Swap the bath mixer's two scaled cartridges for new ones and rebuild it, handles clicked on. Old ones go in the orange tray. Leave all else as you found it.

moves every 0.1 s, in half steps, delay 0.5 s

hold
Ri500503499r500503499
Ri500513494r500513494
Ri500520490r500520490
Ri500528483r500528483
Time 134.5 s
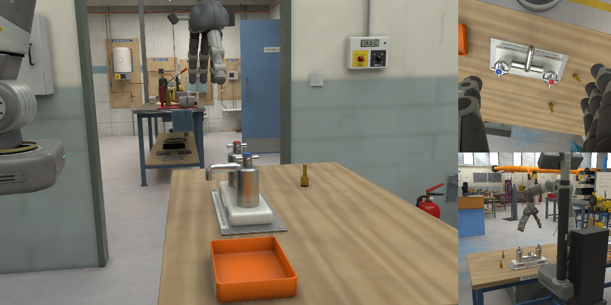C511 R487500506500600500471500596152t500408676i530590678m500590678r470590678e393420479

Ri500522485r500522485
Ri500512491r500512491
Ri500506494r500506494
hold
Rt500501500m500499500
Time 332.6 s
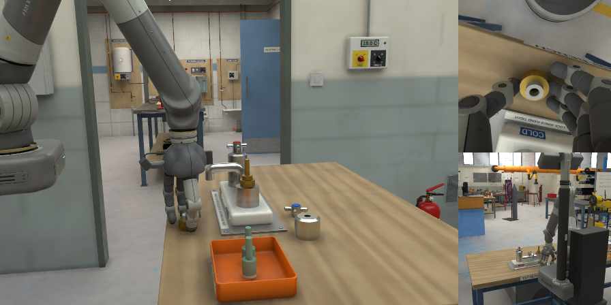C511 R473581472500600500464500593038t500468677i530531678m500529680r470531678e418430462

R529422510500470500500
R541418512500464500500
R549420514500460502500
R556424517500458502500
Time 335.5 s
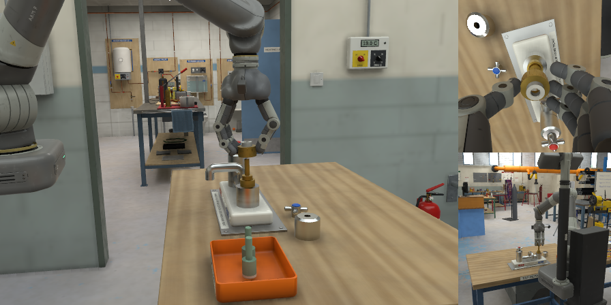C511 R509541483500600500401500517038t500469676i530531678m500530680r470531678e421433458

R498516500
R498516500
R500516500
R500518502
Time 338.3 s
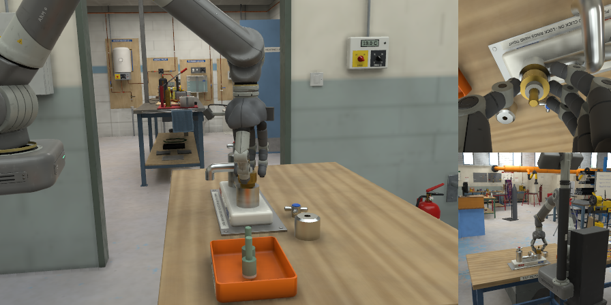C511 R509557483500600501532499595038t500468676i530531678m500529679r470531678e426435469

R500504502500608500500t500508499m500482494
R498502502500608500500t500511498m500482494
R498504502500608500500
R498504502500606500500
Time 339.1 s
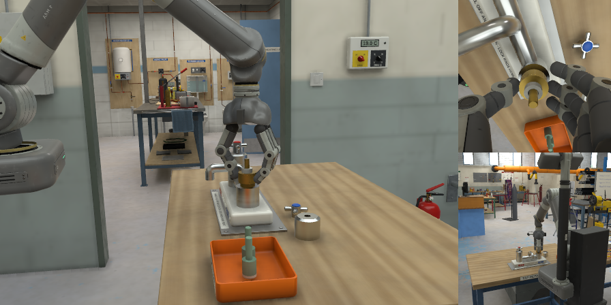C511 R509557483500600500593500463038t500467677i530531678m500528679r470531678e426434481

R500504502500606500500e500506526
R500504502500606500500
R502502502500606500500
R502504502500608502500
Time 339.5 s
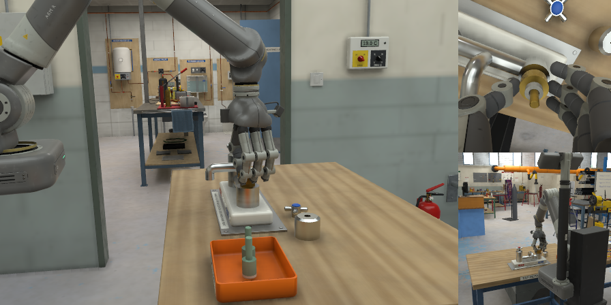C511 R509557483500600500535500406038t500467677i530531678m500529679r470531678e426435488

R502504502500608502500
R502502502498606500500
R502504500498606500500
R502504500500608500500
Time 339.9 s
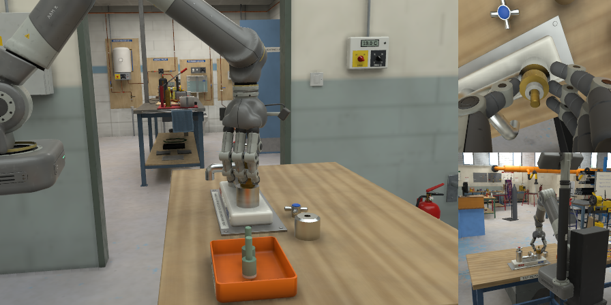C511 R509557482500600501455501411038t500467677i530531678m500529679r470531678e425436494

R502504500500608500500e504520539
R500502500500586500500
R502502500500542500500
hold
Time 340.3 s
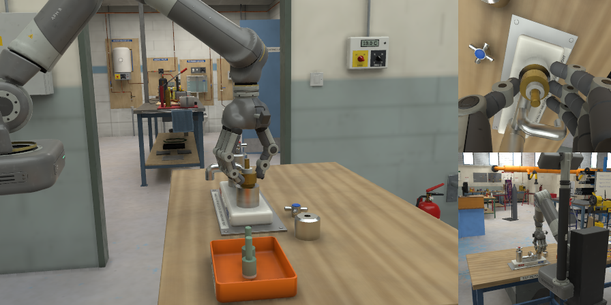C511 R509557483500600500403500474038t500468677i530531678m500529679r470531678e425439502

hold
Rt500489500m500509500
Rt500480499m500513500
Rt500478499m500513500
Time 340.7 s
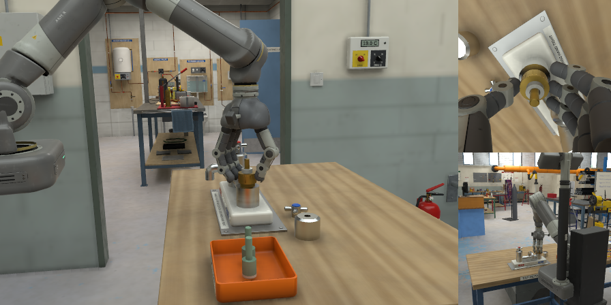C511 R509557483500600500413500548038t500468677i530531678m500529679r470531678e425442511

R500502500t500488499m500510500
Rt500502500m500501500
Rt500508500m500497500
Rt500509500
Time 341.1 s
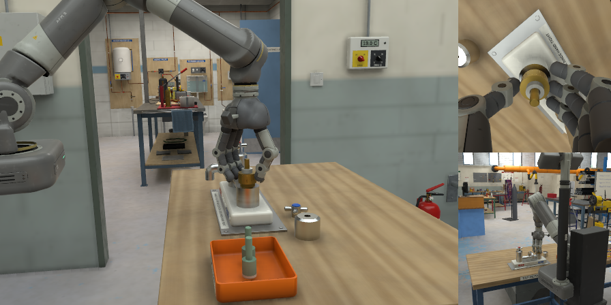C511 R509557483500600500415500552044t500465677i530531678m500532679r470531678e426443511

hold
hold
Rt500502500
hold
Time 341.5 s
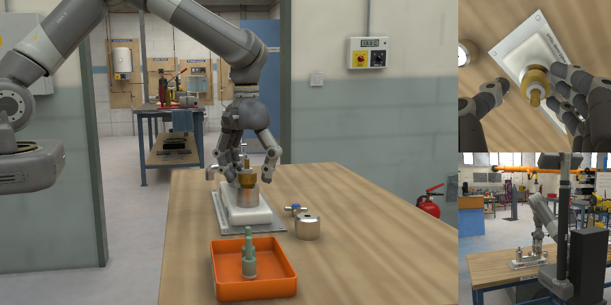C511 R509558483500600500415500552068t500451676i530531678m500542679r470531678e426443511

hold
R500500500500452500500
R500500500500402500500
R498500498500388500500
R498500500500386500500
R500500502500388500500
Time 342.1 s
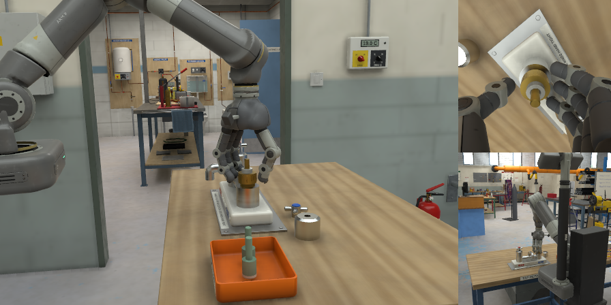C511 R509558483500600500415500552057t500459676i530531678m500539679r470531678e426443511

R502500500500392500500
R500498498500392500500
R500500498500392500500
R500500500500392500500
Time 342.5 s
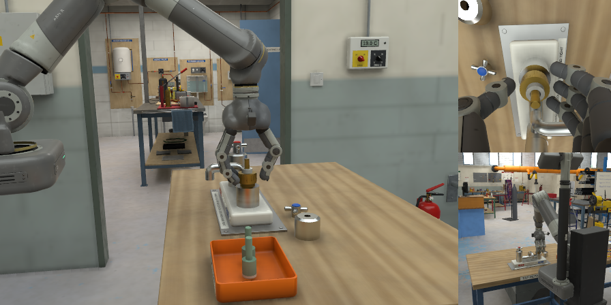C511 R509558483500600500401500484057t500459676i530531678m500539679r470531678e426440505

R500500500500392500500
R498500500502392502500
R500500500502392502500
R500500500500394500500
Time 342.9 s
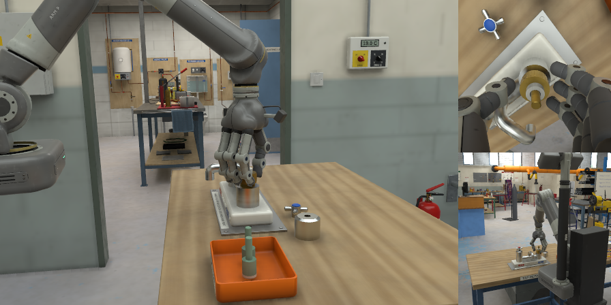C511 R509558483500600500447500415057t500459676i530531678m500539679r470531678e426437496

R500500500500394500500
R498500500500396500500
R500500500502398500500
R500500500502398500500
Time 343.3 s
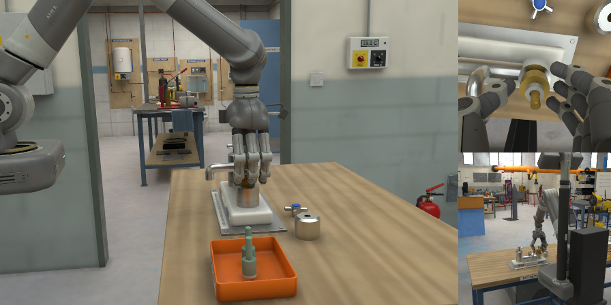C511 R509558483499600500529500404057t500459676i530531678m500539679r470531678e426435489

R500500498500396500500
R500500500500396500500
R500500500500396500500
R500500500500398500500
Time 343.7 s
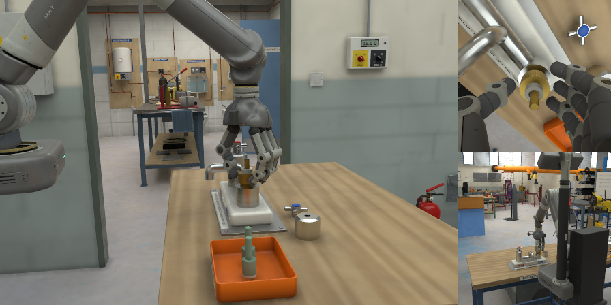C511 R509558483500600500590500456057t500459676i530531678m500539679r470531678e426435482

R500500500500398500500
R500500500500396500500
R500502500500396500500e503504466
R500500500500396500500
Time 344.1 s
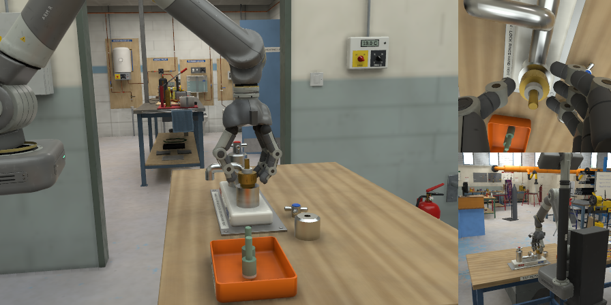C511 R509558483500600500594500534057t500459676i530531678m500539679r470531678e426435476

R500500498500396500500
R500500500500398500500
R500500500500398500500
R500500500500396502500
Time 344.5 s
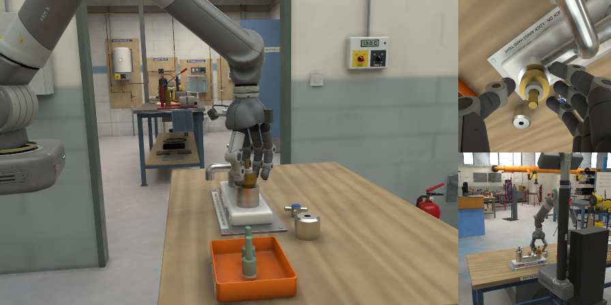C511 R509558483500600500540500592057t500459676i530531678m500539679r470531678e427435471

R498500500500396502500
R500500500500396500500
R500500500500400500500
R500500500500434500500
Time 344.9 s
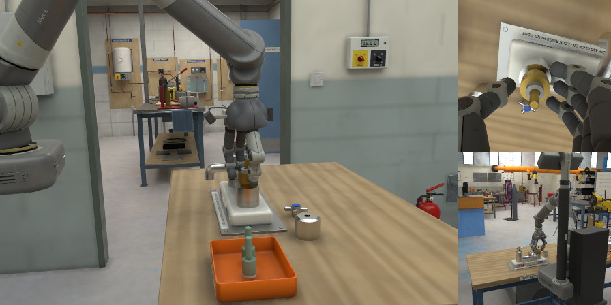C511 R509558483500600500462500592057t500459676i530531678m500539679r470531678e427436464

R500500500502476500500
R500500502
hold
Rt500506500m500493500
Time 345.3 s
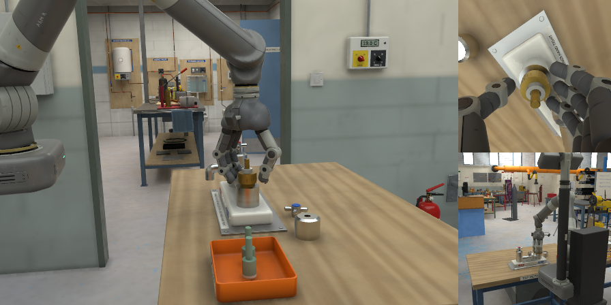C511 R509558483500600500407500536057t500459676i530531678m500539679r470531678e428437458

Rt500510500m500486500
hold
Rm500491499
Rt500504500m500488498
Rt500505499m500484496
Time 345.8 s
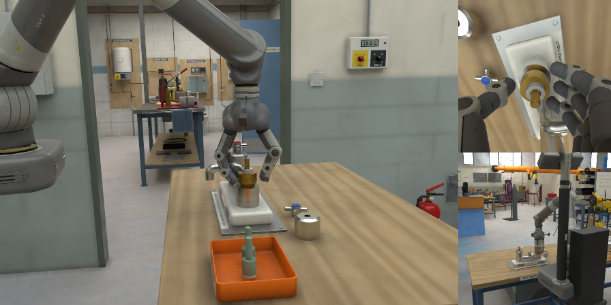C511 R509558483500600500401500516057t500459676i530531678m500539679r470531678e428438456

Rt500508499m500482495
Rt500510498m500482494
Rt500512497m500482494
Rt500513496
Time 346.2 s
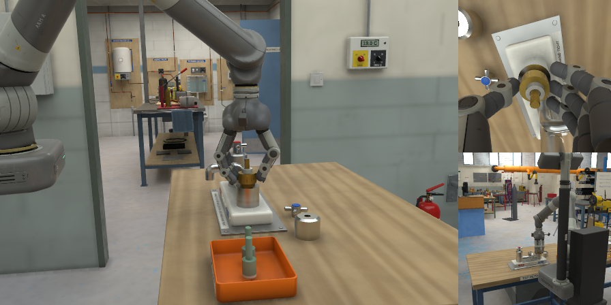C511 R509558483500600500401500517039t500467676i530531678m500529679r470531678e428438456

Rt500514496
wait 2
R500500500498544500500
R500500500498588500500
R500500500500600500500
R500500500500602498500
R500500500500602500500
R500500500500602500500
R500500500498602500500
